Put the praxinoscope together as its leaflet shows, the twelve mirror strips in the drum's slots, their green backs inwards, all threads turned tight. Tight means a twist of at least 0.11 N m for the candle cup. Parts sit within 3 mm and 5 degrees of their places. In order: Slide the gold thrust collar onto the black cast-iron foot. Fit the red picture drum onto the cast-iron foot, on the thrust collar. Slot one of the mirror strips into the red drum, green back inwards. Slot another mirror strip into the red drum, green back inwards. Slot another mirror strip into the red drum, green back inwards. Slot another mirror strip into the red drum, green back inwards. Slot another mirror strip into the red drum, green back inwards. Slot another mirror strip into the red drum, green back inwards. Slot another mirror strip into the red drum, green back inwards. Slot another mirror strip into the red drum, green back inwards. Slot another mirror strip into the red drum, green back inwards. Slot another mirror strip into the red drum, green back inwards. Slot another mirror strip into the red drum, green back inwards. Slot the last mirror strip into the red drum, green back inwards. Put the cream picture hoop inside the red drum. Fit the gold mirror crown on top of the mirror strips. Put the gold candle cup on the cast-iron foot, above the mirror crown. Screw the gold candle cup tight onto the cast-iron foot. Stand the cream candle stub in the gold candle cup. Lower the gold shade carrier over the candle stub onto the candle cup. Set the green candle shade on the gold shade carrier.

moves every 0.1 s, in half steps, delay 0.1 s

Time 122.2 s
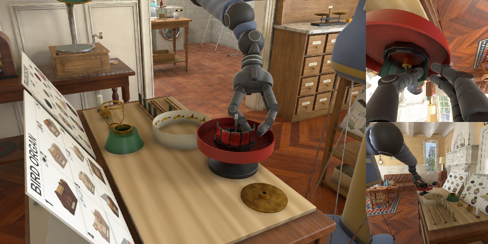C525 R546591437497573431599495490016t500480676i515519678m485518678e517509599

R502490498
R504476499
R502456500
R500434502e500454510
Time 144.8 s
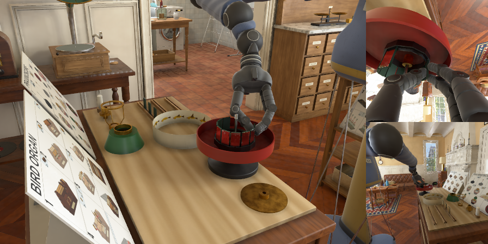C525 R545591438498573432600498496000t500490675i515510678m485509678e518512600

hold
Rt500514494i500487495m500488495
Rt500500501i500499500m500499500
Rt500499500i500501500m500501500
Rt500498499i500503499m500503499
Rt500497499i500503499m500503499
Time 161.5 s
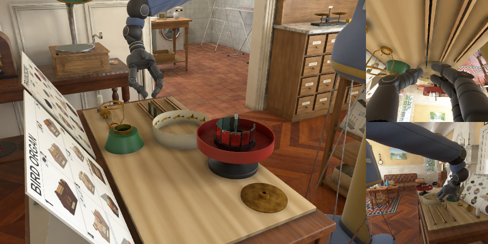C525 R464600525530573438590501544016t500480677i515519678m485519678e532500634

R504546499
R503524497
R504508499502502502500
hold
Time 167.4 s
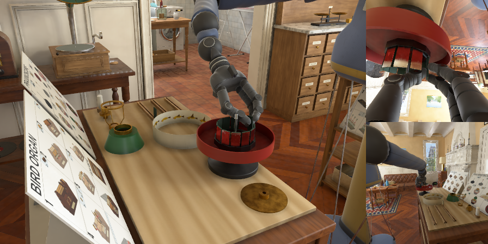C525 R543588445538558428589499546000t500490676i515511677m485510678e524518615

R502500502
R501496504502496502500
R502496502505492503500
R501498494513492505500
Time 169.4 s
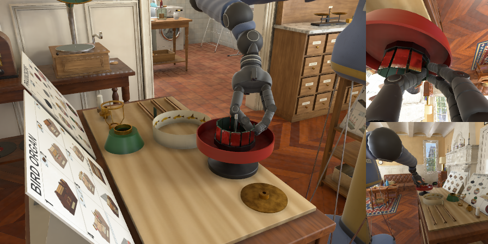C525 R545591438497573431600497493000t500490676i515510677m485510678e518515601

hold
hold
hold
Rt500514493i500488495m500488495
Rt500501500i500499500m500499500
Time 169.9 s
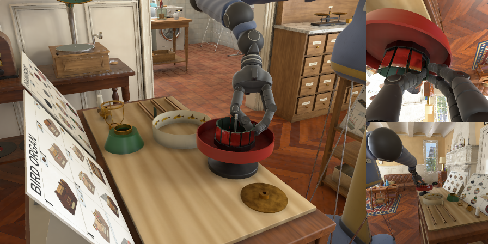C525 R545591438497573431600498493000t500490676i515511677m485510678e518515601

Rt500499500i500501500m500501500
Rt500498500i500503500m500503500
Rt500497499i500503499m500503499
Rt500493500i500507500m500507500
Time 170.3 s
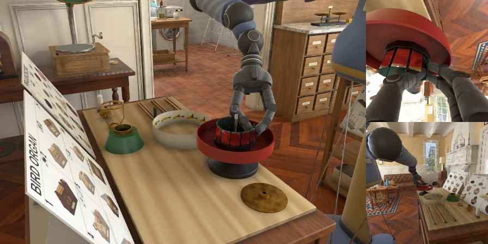C525 R545591438497573431600498493004t500487676i515513677m485513678e518515601

Rt500493500
Ri500504500
Ri500501500
hold
R504490499
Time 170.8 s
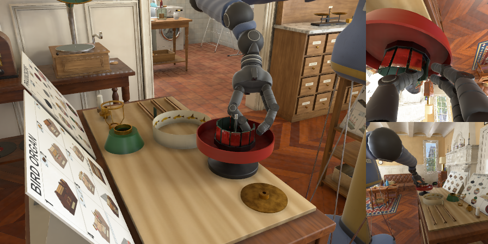C525 R545591438497573431600498493016t500480676i515519678m485519678e518515601

R504476499
R502452498
R500426498
R487422513500496500500e504444528
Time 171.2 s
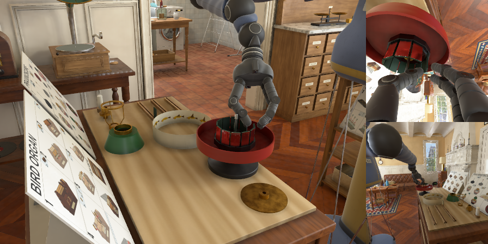C525 R545581438497572431600498493016t500480676i515519678m485519678e518509601

R464434539502492500500
R441462562502488500500
R428496572500484500500
R423520577500484500500
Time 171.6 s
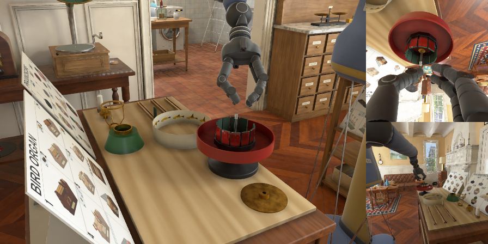C525 R534573450502573431600498501016t500480676i515519678m485519678e523503616

R423526577500484500500e538510578
R424526575500484500500e534500567
R426528573502486502500
R426528575502486502500
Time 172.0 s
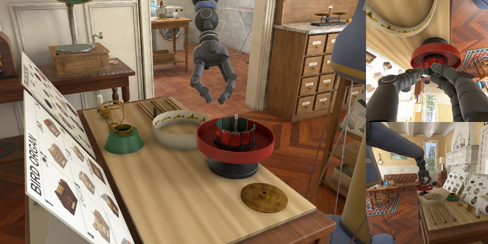C525 R517579466510573432599499513016t500480676i515519678m485519678e530504631

R426526575500484500500
R426526575500484500500e516498528
R424528575502486502500e510492519
R424526575502486502500
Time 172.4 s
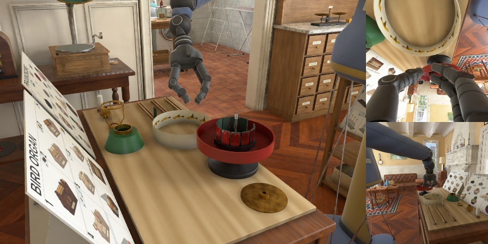C525 R500585483517573433597499525016t500480676i515519678m485519678e534503638

R426526575502486502500
R426526575502486502500
R426526573502484502500
R426526573502484500500e485486476
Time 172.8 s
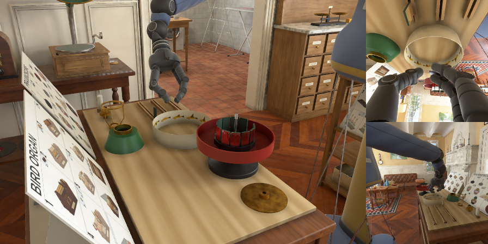C525 R484592500524573436593500536016t500480676i515519678m485519678e534503638

R426528572502486500500e482486469
R440538556502488502500e479498467
R468558534e484512472
R489562514e487520477
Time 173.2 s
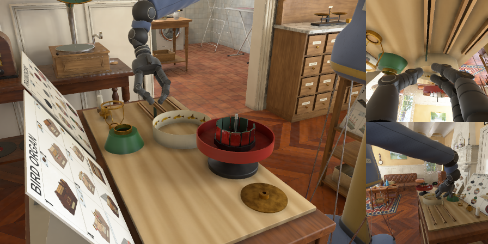C525 R471602512530573438590500544016t500480676i515519678m485519678e531502633

R498548502e491524484
R502530498502500502500
hold
hold
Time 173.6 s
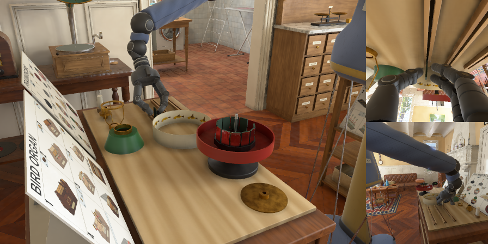C525 R470609513529573438590501544016t500480676i515519678m485519678e530505631

R502496498502500500500
R502498498
hold
hold
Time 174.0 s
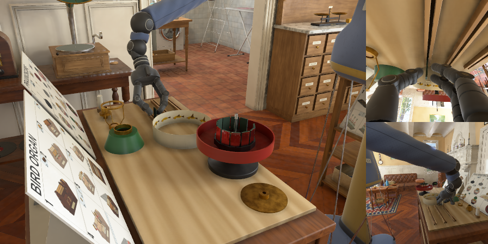C525 R470609513529574439590501544016t500480676i515519678m485519678e530505631

hold
hold
hold
R502494498
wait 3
Rt500504501i500496501m500494500
hold
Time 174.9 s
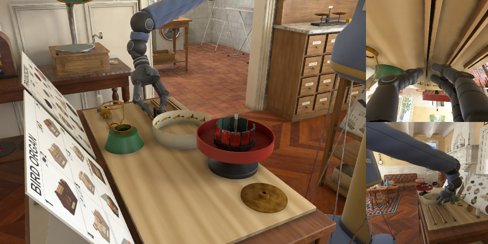C525 R470609513529574439590501544016t500480676i515519678m485519678e530505631

Rt500505500i500495500m500494500
Rt500506500i500494500m500494500
Rt500506500i500494500m500494500
Rt500505500i500495500m500494500
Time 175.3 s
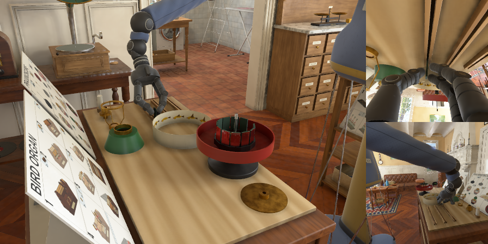C525 R470609513529574439590501544003t500486677i515513678m485511679e530505631

R502490498t500502499i500499499m500498499
R502476498t500512494i500491496m500490495
R507454495t500524487i500482491m500482490
R512430491t500530482i500476488m500476487
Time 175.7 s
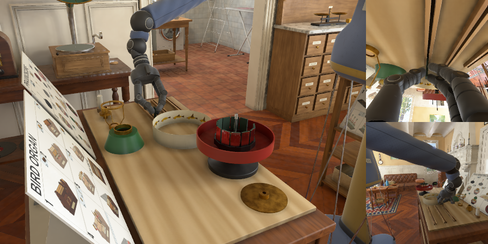C525 R470606513529574439590501544000t500488677i515511678m485509678e531503632

R530426476
R554436453
R572450436500500498500
R577460429
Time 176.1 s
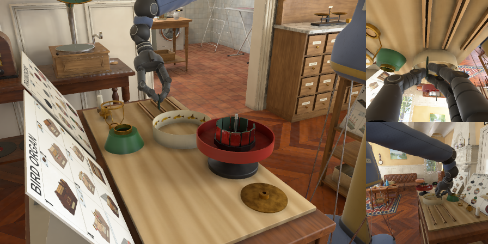C525 R480591504529574439590501544000t500490676i515510678m485509678e532500635

R579464430e497496497
R579464430
R581464430498500498500
R581466430
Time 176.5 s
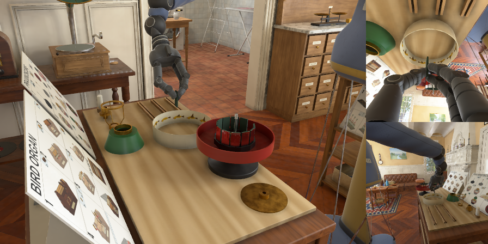C525 R495585491529574439590500543000t500490676i515510678m485509678e532499634

R580466428500500498500
R580466428
R580464428e484496472
R581464430498500498500e486494470
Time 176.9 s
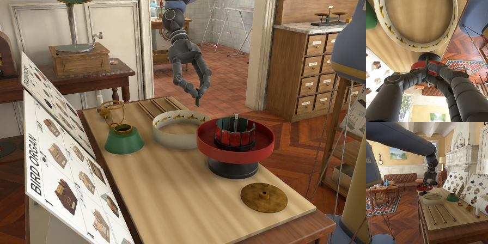C525 R514577474530574440590499543000t500490676i515510678m485509678e528499628

R581464430e481496467
R581466430
R580466428
R579468430500500498500
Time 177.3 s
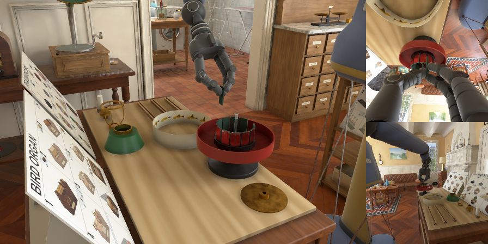C525 R531570458530574439590498543000t500490676i515510678m485509678e524498618

R575480433
R571502438e479510448
R554528453e485520460
R528554476e494536480
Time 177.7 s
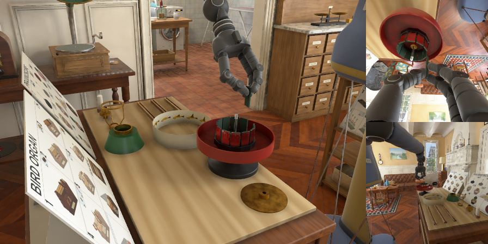C525 R544569447531574440590497543000t500490676i515510678m485509678e519499606

R509562496e499540496
R502548500e502530502
R502530500
R502510498500502500500
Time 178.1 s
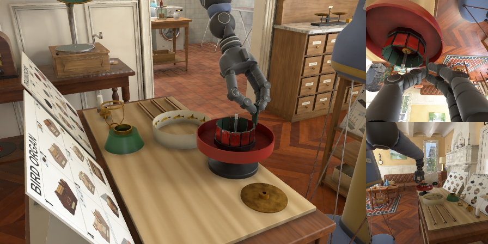C525 R546581445531573440590497543000t500490676i515510678m485509678e519505605

hold
hold
hold
hold
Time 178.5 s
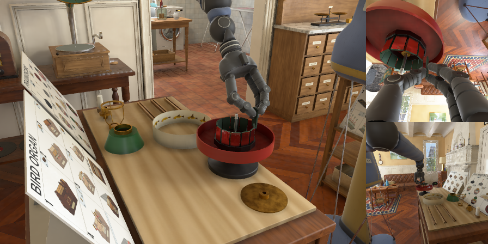C525 R546582445531573439591497542000t500490676i515510678m485509678e519506605

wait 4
R497502497500496500500
R493504496500492500500
R491508494500490500500
R491510494500492500500
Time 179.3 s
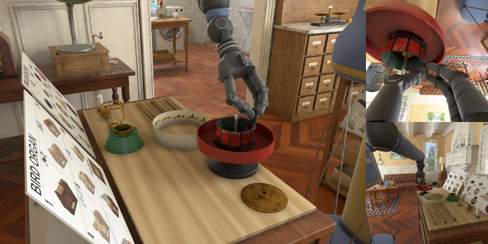C525 R545583445533573440589497546000t500490676i515510678m485509678e518506604

R497514497498496500500t500528484i500476488
R500516500494498499500
R502516502491500496500
R499514504489500495500
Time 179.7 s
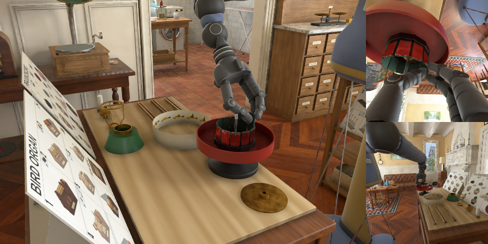C525 R544586444536571440587497549000t500490676i515510678m485509678e519510605

R499512504490500498500
R500508502492502498500
R502506500
R502500500500500500500
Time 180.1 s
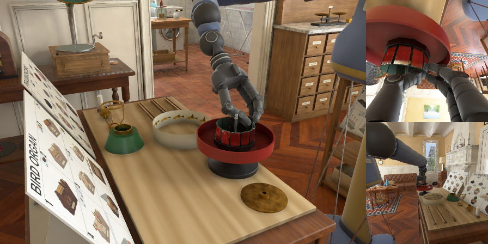C525 R543589445537566435588498548000t500490676i515510678m485509678e521514609

R502498502502494500500
R502498502504492501500
R500498498507492504500
R501498494513492507500
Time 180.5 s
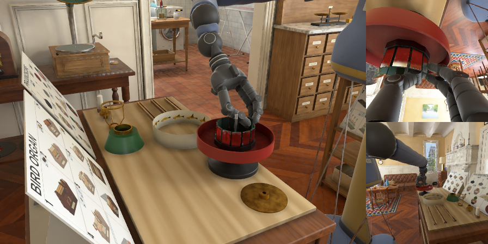C525 R543589446540568439585498552000t500490676i515510678m485509678e520512606

R504500493515494507500
R506504493513498505500
R505506497507500504500
R505504497502502502500
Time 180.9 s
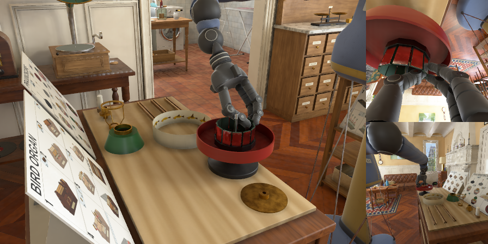C525 R543590445539574445584496554000t500490676i515510678m485509678e517508600

hold
hold
R503498497502500500500
hold
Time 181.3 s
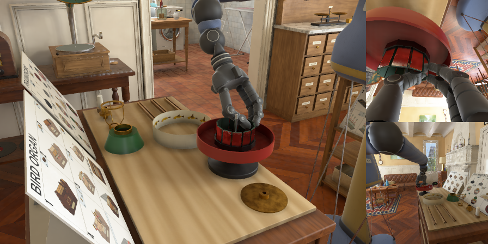C525 R543591445538575445584497553000t500490676i515510678m485509678e517508600

hold
hold
Rt500521489i500481491m500482491
Rt500507497i500493498m500494498
Rt500499500i500501500m500501500
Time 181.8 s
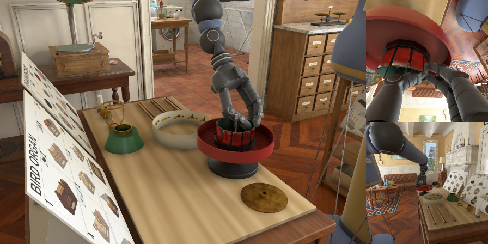C525 R543591445538575445584497553000t500489676i515510678m485509678e517508599

Rt500498500i500502500m500502500
Rt500497500i500503500m500503500
Rt500497500i500504500m500504500
Rt500493500i500507500m500508500
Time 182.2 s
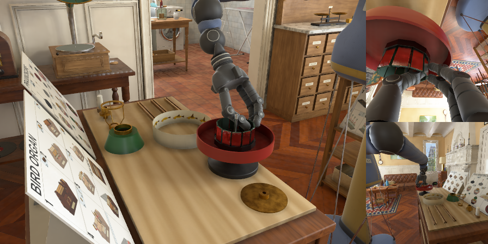C525 R543591445538575445584497553004t500486676i515513678m485512678e517508599

Ri500505500
Rt500496500
hold
R502496500
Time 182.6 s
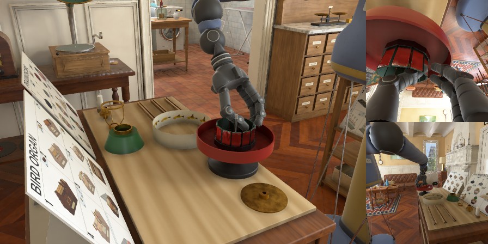C525 R543591444538575445584497553016t500480676i515519678m485519678e517508599

R502484500e500488502
R504466499e499480504
R502442498e499468506
R496430507504502501500
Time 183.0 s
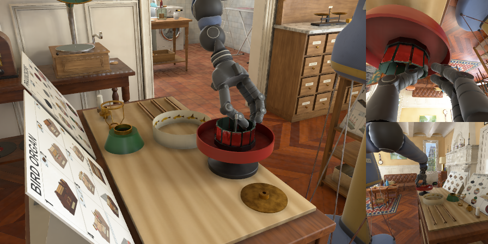C525 R543585445538575445585497553017t500480676i515519678m485519678e517504600

R467442527513508505500
R446476547524516510500
R431506558532520513500
R427524561534520514500e498454489
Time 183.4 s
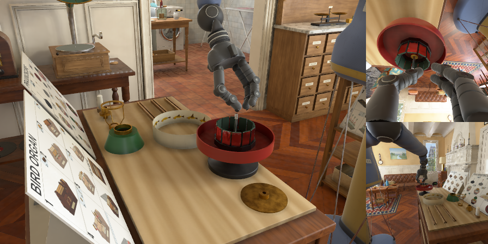C525 R535578452529583452589495546017t500480676i515519678m485519678e518493602

R425532561534520512500e496458481
R427532561534520514500e497462479
R427536561536520514500e494468472
R426534563536520514500
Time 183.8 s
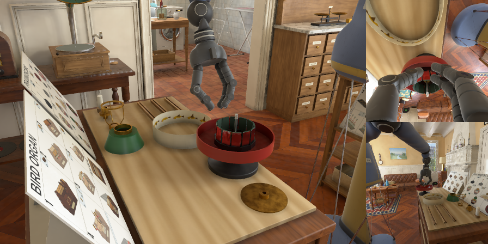C525 R518585466516594470595494531017t500480676i515519678m485519678e517485598

R427532561536520514500e492468455
R429536558533518516500e494452445
R437534551529516515500e495454448
R450532542524514512500e496464452
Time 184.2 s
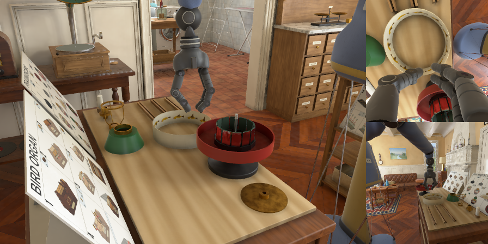C525 R501593480504600491599498516017t500480676i515519678m485519678e516476589

R472534524517510508500e497470458
R490530508e496490470
R500518500e497504487
hold
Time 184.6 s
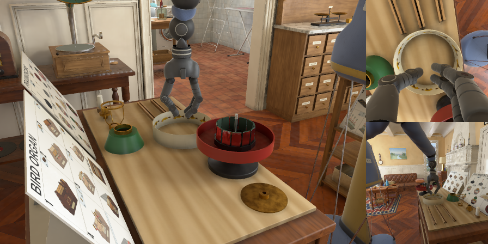C525 R496600485500600500599500510017t500480676i515519678m485519678e516473583

hold
hold
Rt500495502i500506501m500505501
Rt500470506i500530505m500530505
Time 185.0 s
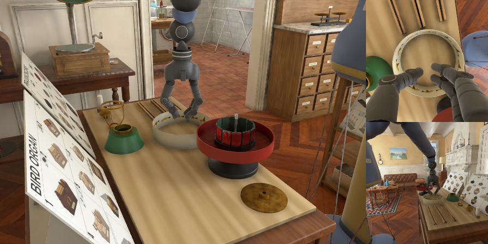C525 R496600485499600500599501510023t500476678i515522679m485522679e516473583

Rt500436500i500566499m500559500
Rt500420485i500584484m500584484
Rt500439479m500564482
Rt500461479i500539480m500543480
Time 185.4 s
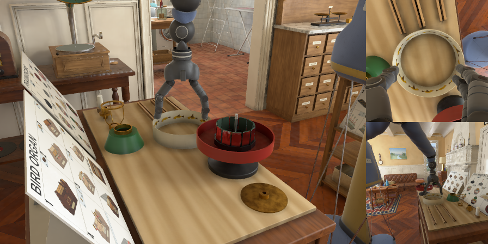C525 R496600485499600500599501510152t500394666i515606668m485606669e516473583

hold
hold
hold
Rt500499498i500502499
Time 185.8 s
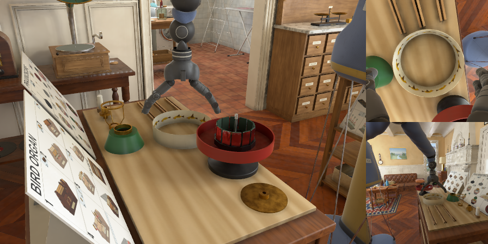C525 R496600485499600500599501510152t500381657i515619660m485618660e515473583

Rt500500499
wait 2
R504504499
R504518499
R504532501
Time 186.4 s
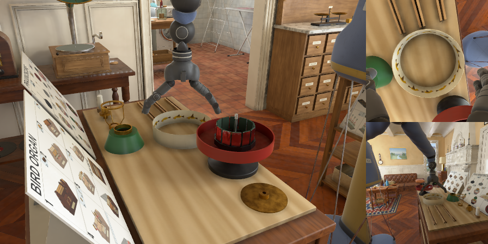C525 R496602485499600500599501510152t500381656i515619660m485618660e515474583

R504540501
R506540499
R504534499
R504524501
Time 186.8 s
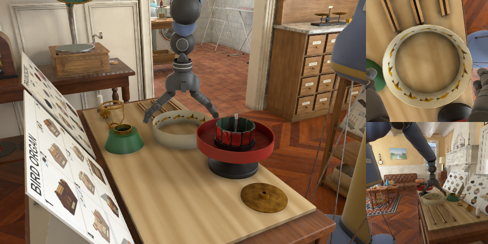C525 R496611485499600500599501510152t500381656i515619660m485618660e514480582

R504510501
hold
R502496498
hold
Rt500508508i500490506m500491506
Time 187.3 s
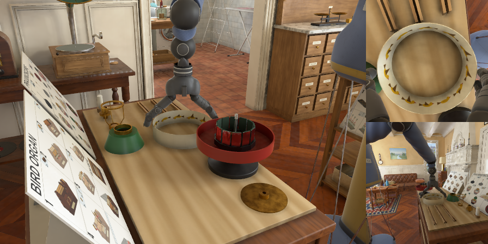C525 R496612485499600500599501510152t500381656i515619660m485618660e514481582

Rt500512511i500487509m500487509
Rt500513511i500488508m500488508
Rt500502501i500502498m500503498
Rt500504501i500501498m500502498
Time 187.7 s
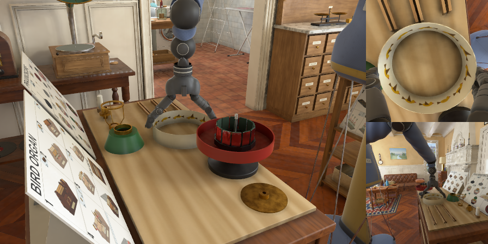C525 R496612485499600500599501510152t500387663i515612665m485612665e514480582

Rt500505503i500499500m500500499
R502490498t500504503i500497502m500496502
R502474498i500496503
R504452499t500504502i500495503m500495503e505474507
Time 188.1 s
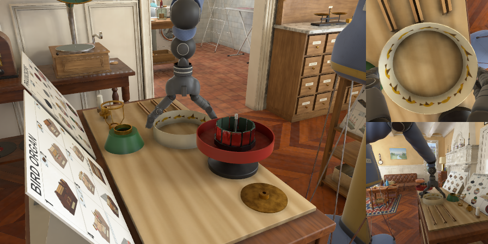C525 R496610485499600500599501510152t500388664i515613663m485613663e514479582

R504428499i500495503m500495503e508456510
R504408499i500495503e510448509
R505394497t500504503e512446509
R506388493e514444509
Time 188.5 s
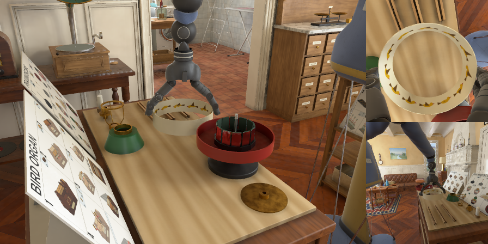C525 R497592485499600500599501510152t500388663i515612664m485612664e517468585

R509388490e515442505
R523398472e517428479
R541418448e517420453
R556444426e509446434
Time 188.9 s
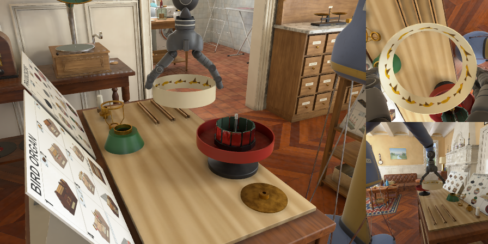C525 R500573481499600500599501510152t500388663i515612664m485612664e521452581

R564472416e498480428
R569494413e493500423
R569500413e495502423
R571500412e498502418
